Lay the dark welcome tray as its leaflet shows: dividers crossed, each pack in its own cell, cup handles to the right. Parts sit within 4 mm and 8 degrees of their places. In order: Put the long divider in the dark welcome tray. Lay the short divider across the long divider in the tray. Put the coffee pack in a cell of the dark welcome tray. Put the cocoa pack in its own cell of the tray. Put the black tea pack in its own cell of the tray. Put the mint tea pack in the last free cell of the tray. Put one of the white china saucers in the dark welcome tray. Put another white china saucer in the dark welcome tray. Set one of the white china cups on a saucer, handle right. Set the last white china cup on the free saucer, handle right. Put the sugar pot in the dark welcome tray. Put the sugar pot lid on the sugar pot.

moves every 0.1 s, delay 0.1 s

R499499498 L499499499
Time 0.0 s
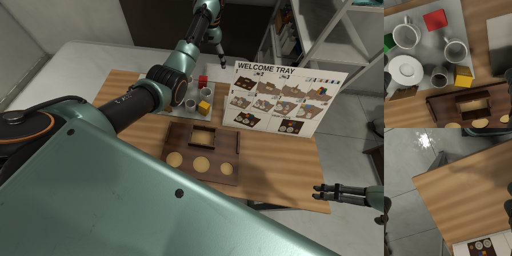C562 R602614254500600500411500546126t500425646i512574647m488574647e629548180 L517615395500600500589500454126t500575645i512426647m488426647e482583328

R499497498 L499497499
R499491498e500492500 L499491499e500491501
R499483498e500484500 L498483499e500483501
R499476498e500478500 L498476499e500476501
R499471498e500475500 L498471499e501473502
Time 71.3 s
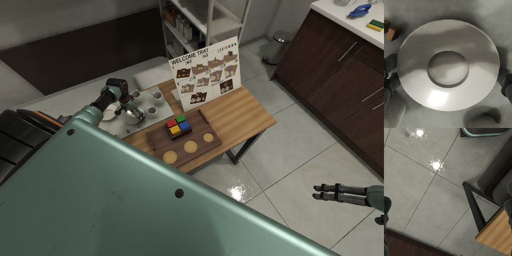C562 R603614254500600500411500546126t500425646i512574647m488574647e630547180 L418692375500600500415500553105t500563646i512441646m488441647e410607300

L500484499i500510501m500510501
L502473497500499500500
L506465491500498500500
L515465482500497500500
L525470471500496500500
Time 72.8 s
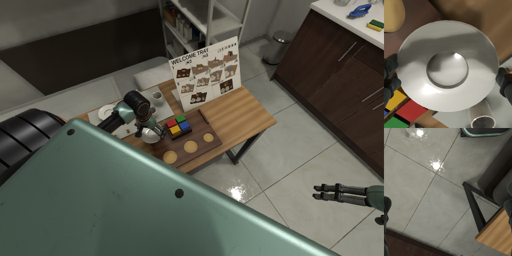C562 R603614254500600500411500546126t500425646i512574647m488574647e630547180 L452672337500600501405500533102t500561645i512442647m488443647e403612273

L535513460500494500500
L532520463500494500500
L525526470499495500500
L515528482
L505522492500499500500
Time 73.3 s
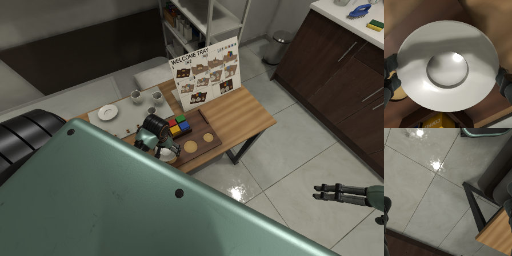C562 R603614254500600500411500546126t500425646i512574647m488574647e629547180 L470680316500600500402500521102t500561645i512442647m488443647e430623247

L500511498
L499502500
L499499500
hold
L499503500
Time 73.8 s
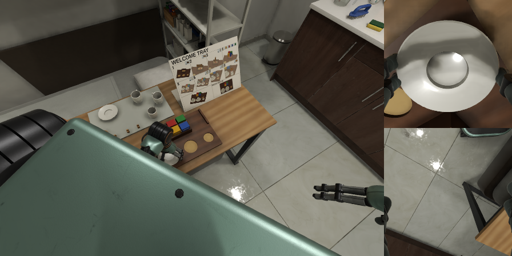C562 R603614254500600500411500546126t500425646i512574647m488574647e630547180 L472686314500600500402500520102t500561645i512442647m488443647e435623244

L500510501499500500500
L500512501
L499509500
L499505499
hold
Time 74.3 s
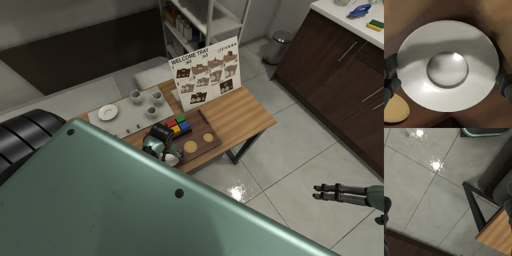C562 R603614254500600500411500546126t500425646i512574647m488574647e630547180 L472690314500600499402500520102t500561645i512442647m488443647e435624245

L499499500
hold
hold
hold
hold
L498500499
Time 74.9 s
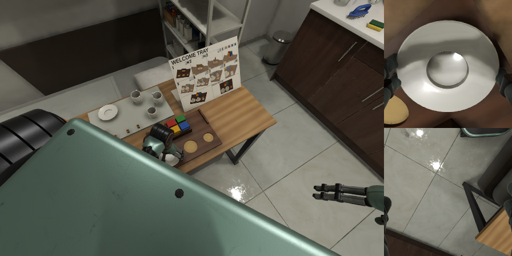C562 R603614254500600500411500546126t500425646i512574647m488574647e630547180 L472691315500600499402500520102t500561645i512442647m488443647e435624245

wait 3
Lt500494501i500505501m500505501
L499499500500501500500t500501500i500500501m500500501
Lt500501500i500498500m500498500
Lt500502500i500497500m500497500
Lt500503500i500497500m500497500
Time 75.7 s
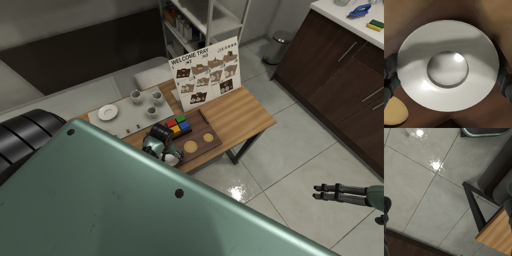C562 R603614254500600500411500546126t500425646i512574647m488574647e630547180 L472691315500600499402500521105t500563645i512440647m488441647e435624246

Lt500507500i500492500m500492500
hold
L499498499m500494499
L499490499t500501500
L498480500
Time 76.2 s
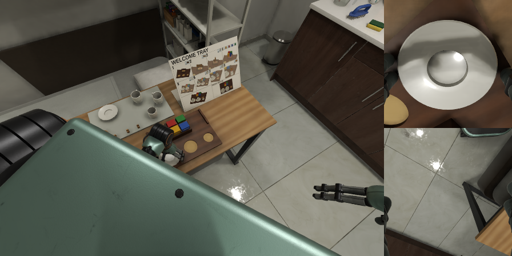C562 R603614254500600500411500546126t500425646i512574647m488574647e630547180 L472691315500600499402500521120t500570645i512432647m488433647e435624246

L492471506
L485468513501499500500
L474471524502498500500
L465479531502498499500
L459486536502498499500
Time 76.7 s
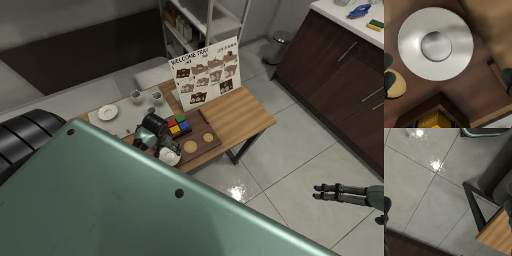C562 R603614254500600500411500546126t500425646i512574647m488574647e629547180 L468679319500600501402499520121t500570645i512432647m488431646e423622253

L457491536503497499500
L456495536503497499500
L457497534503498499500
L455498534503498499500
L455499532504497499500
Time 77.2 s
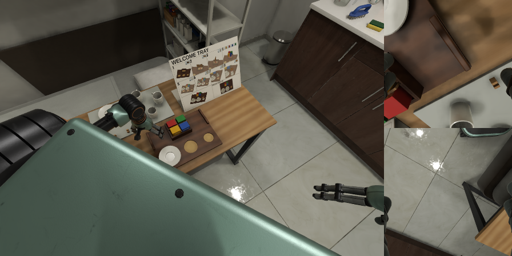C562 R603614254500600500411500546126t500425646i512574647m488574647e630547180 L445673339501600506401500516121t500570645i512432647m488431646e393603276

L454499532504497500500
L453499531504498500500
L453499530503498500500
L452499530503498500500
L453499528504497499500
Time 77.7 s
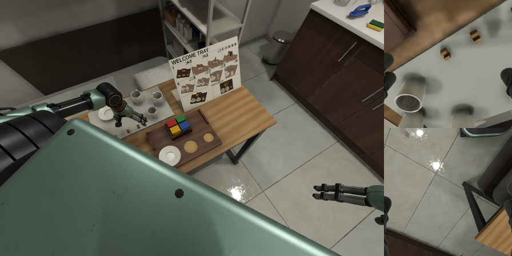C562 R603614254500600500411500546126t500425646i512574647m488574647e630547180 L421673356501599511401500511121t500570645i512432647m488431646e381581290

L452499528504497499500
L452499527503498500500
L452499526503498500500
L451500525504497500500
L452500524504497500500
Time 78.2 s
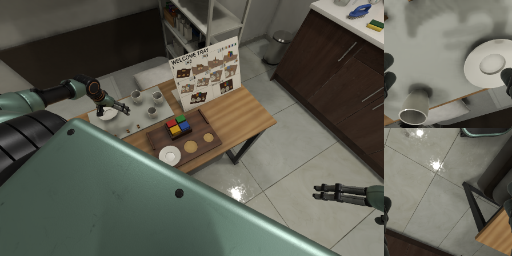C562 R603614254500600500411500546126t500425646i512574647m488574647e630547180 L397673371502599517400501507121t500570645i512432647m488431646e381575294

L458499520503498501500
L469499514502499501500
L483499507
hold
hold
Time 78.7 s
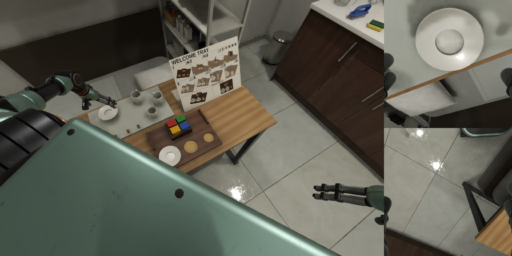C562 R603614254500600500411500546126t500425646i512574647m488574647e630547180 L378673380501598521400501504121t500570645i512432647m488431646e385581297

L500499498
L499501499
L499515500501499500500
L499530500
L500540499
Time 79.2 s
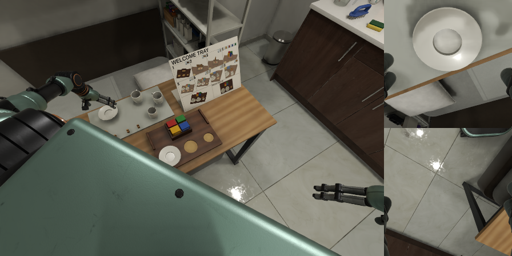C562 R603614254500600500411500546126t500425646i512574647m488574647e630547180 L378675381501598521400500503121t500570645i512432647m488431646e386584297

L501538500
L501527499
L501514499
L499504499
hold
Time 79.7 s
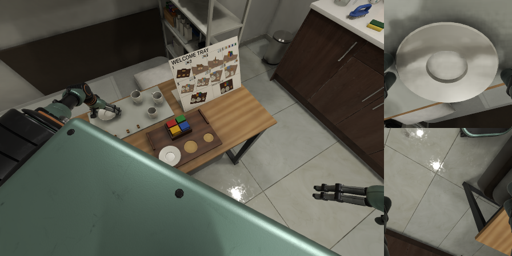C562 R603614254500600500411500546126t500425646i512574647m488574647e630547180 L378691380501598521400500503121t500570645i512432647m488431646e398596301

L500499499
L500499499
hold
hold
L500498499
L501498498
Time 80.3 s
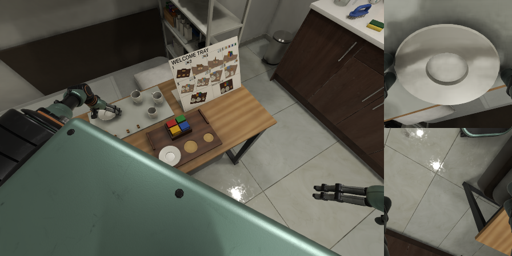C562 R603614254500600500411500546126t500425646i512574647m488574647e630547180 L378692381501598522400500503121t500570645i512432647m488431646e398597301

hold
hold
hold
Lt500493500i500504499m500506500
hold
Li500504500m500506500
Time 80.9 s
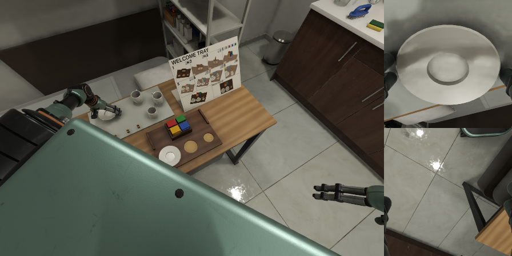C562 R603614254500600500411500546126t500425646i512574647m488574647e630547180 L378692380501598522400500503115t500567645i512434647m488434646e398597301

Li500505500m500506500
Lt500499500i500506500m500506500
Lt500498500m500506500
Lt500497500i500506500m500501500
Lt500501500i500506500
Lt500500501i500501501m500502501
Lt500495501i500503501m500507501
Lt500488502i500506501m500510501
